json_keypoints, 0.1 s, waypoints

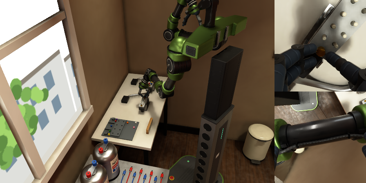R 275 -197 1626, 0 0 -100, 100 0 0, 126, tips 0 -75 146, 12 74 147, -12 74 147. L 579 24 965, -2 -3 -100, 48 88 -4, 13, tips 0 17 145, 12 -14 146, -12 -12 146. Base. Camera -663 1274 2261, 60 -56 -58, -71 -70 -5
{"right": {"points": [275.7, -197.2, 1745.9, 202.2, -197.2, 1626.2, 348.3, -197.2, 1625.7], "thumb": [0.0, -74.8, 145.6], "index": [11.5, 73.6, 146.7], "middle": [-11.5, 73.6, 146.7]}, "left": {"points": [581.2, 28.5, 1085.3, 587.0, 38.8, 964.8, 571.2, 10.0, 966.0], "thumb": [0.0, 16.8, 144.6], "index": [11.5, -13.9, 146.1], "middle": [-11.5, -12.2, 145.5]}, "base": [0.0, 0.0, 0.000]}

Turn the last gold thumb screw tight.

{"right": {"points": [275.8, -197.3, 1745.9, 202.4, -197.3, 1626.1, 348.5, -197.4, 1625.7]}, "left": {"points": [580.9, 28.0, 1083.1, 579.5, 42.4, 962.7, 583.0, 7.5, 963.6], "index": [11.5, -14.8, 146.1], "middle": [-11.5, -15.8, 146.1]}, "base": [0.3, 0.1, 0.000]}
